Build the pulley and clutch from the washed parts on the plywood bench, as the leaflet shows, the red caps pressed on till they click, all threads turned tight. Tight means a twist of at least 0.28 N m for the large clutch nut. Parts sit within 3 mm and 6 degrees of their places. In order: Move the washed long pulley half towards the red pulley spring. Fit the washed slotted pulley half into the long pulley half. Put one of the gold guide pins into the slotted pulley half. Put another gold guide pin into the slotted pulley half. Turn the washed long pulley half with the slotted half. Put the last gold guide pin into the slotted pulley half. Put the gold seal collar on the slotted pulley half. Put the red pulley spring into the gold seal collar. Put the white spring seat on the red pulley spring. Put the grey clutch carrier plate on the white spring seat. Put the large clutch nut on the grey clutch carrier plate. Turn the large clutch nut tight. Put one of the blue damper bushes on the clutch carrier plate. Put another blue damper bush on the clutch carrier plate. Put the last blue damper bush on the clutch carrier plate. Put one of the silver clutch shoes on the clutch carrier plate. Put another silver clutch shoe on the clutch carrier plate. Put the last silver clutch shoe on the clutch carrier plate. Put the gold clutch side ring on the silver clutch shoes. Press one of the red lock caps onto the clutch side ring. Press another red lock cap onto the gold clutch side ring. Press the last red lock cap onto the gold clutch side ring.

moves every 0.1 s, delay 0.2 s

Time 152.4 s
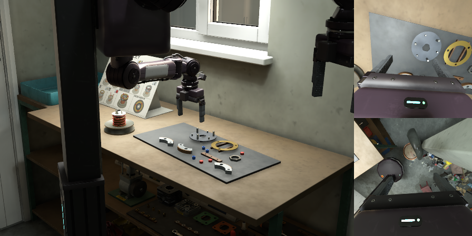C518 R578564464500600500533500406110e535447511 L518647686505600505563501423110e455583618

L507513497500506499500
L502510499
L500507500
L499504500
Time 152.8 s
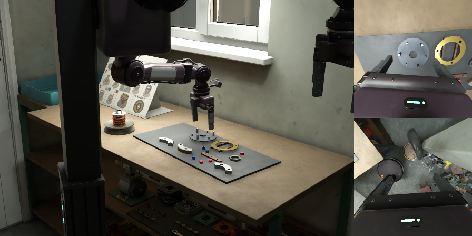C518 R578564465500600500533500406110e535447511 L525652683507600504549500413110e456582622

L499502499
hold
hold
L499499500
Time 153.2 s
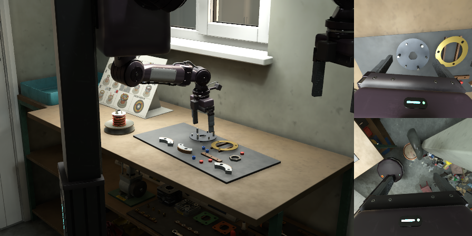C518 R578564465500600500533500406110e535447511 L526654683508600504549500413110e456582622

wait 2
L499508500
L498517500
L498518500
L499513501
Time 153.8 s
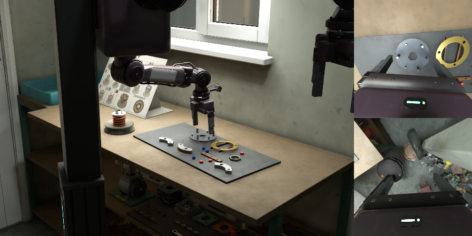C518 R578564464500600500533500406110e535447511 L525658683507600504549500413110e456582624

L499508500
L499503500
L499501500
hold
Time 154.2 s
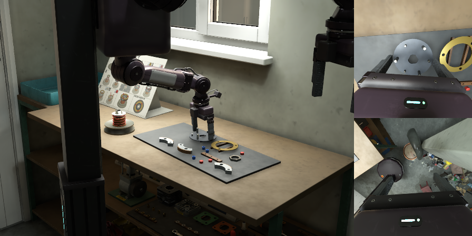C518 R578564465500600500533500406110e535447511 L525662683507600504549500413110e456582625

hold
L499499500500500500460
L499499500500500500460
L499499500500500500460
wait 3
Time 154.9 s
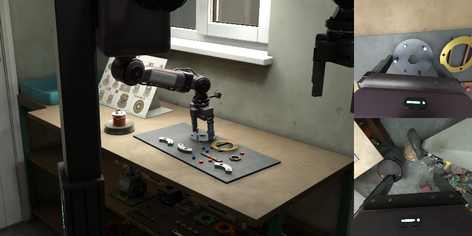C518 R578564465500600500533500406110e535447511 L525663683507600504549500413110e456582625

L499499500500500500460
L500499500500500500490
L500498500500500500490
L499492499500500499490
L499485499
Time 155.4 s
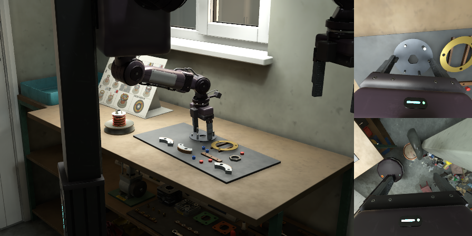C518 R578564465500600500533500406110e535447511 L525662683507600504549500413094e456582625

L499487499
L499491500
hold
L499497500
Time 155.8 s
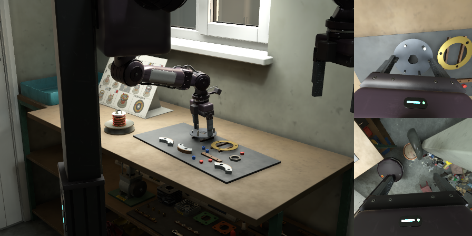C518 R578564465500600500533500406110e535447511 L525658683508600504549500413094e456582623

hold
hold
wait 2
L496487501500498500500
L493476502500496500500
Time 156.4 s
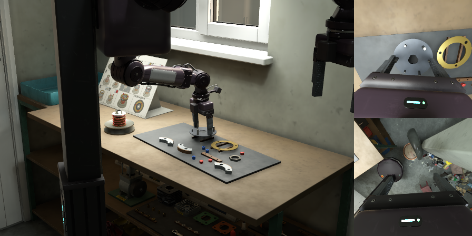C518 R578564465500600500533500406110e535447511 L525657683508600504549500413094e456582623

L488478503500492501500
L481486505499487501500
L469490510499479500500
L457490514499471501500
